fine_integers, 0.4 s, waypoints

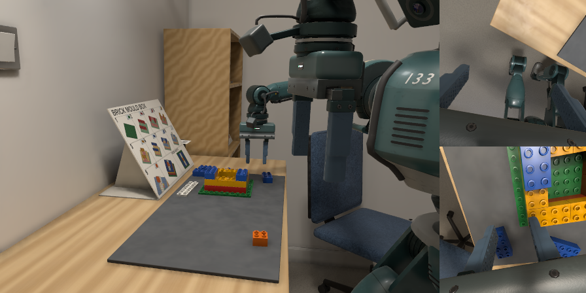R 290 -473 96, -1 0 -100, 99 -17 -1, 42. L 350 226 272, 0 0 -100, 0 -100 0, 110. Base. Camera 499 632 368, -8 -98 -20, -100 8 2
28956,-47315,9628,-23985,-20184,55,4233,35016,22578,27162,31404,19,-12,11000,0,0,0

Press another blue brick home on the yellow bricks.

23920,-52937,5335,-23382,-20844,115,4233,35017,22580,27158,31408,19,-7,11000,-6,-5,1
